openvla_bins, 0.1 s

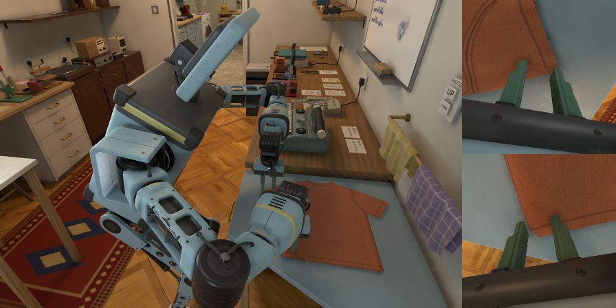R 172 285 819, 4 84 54, 98 7 -19, 30. L 147 131 1056, 4 84 54, -98 -8 19, 30. Base. Camera 1459, -4 -84 -55

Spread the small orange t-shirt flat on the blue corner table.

128 130 129 128 128 128 69 128 130 129 128 128 128 69 128 128 128
